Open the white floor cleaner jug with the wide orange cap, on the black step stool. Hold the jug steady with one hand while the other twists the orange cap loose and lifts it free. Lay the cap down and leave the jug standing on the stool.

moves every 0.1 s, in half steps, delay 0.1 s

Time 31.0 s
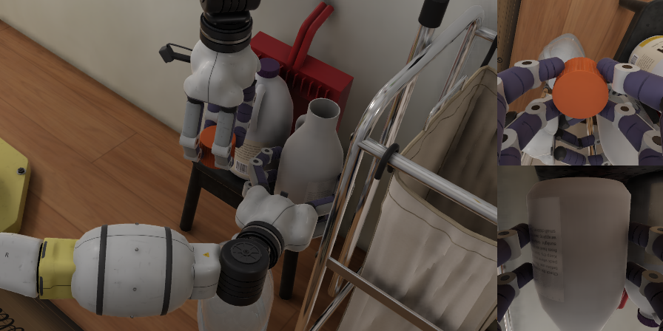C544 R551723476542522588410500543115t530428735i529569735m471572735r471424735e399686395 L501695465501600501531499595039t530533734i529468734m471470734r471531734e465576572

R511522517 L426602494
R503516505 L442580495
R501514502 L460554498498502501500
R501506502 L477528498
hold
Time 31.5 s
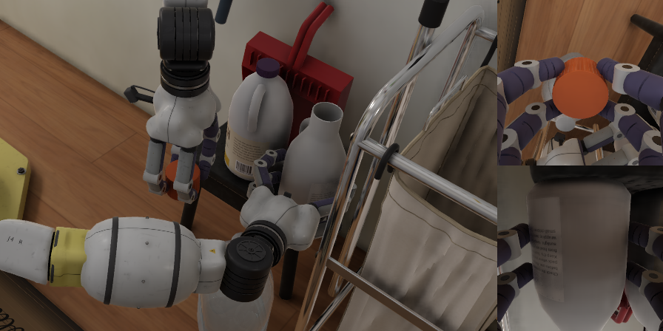C544 R554728479543522587410500545115t530428735i529569735m471572735r471424735e401686403 L486716463501600500532500595039t530533734i529468734m471470734r471531734e467582568

hold
L500500500
hold
R498500501
hold
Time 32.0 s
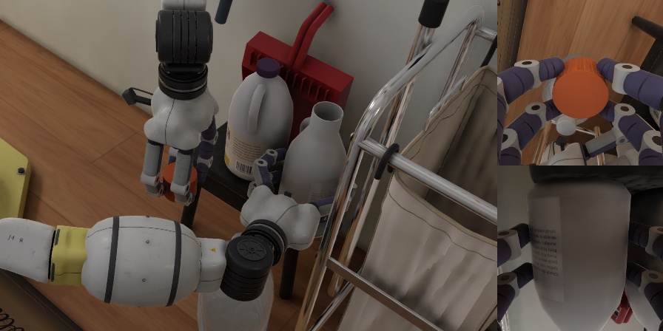C544 R554729479544522587411500545115t530428735i529569735m471572735r471424735e402685403 L485717463500600500532500595039t530533734i529468734m471470734r471531734e467583569

L500500500
hold
R499498498
hold
hold
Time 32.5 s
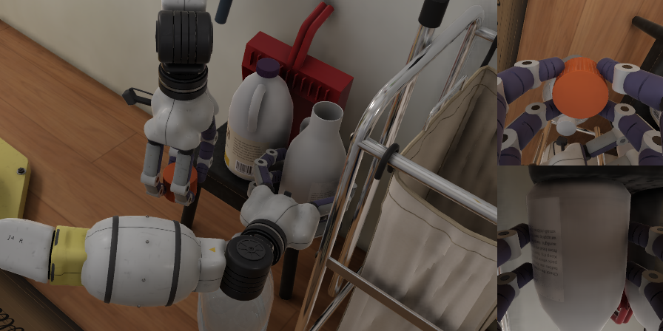C544 R554729479544522587411500545115t530428735i529569735m471572735r471424735e402686403 L485717463500600500532500595039t530533734i529468734m471470734r471531734e467583569

R500496500
hold
hold
R499496498
R500500500500500500500t500517498i501475497m501474498r501527498
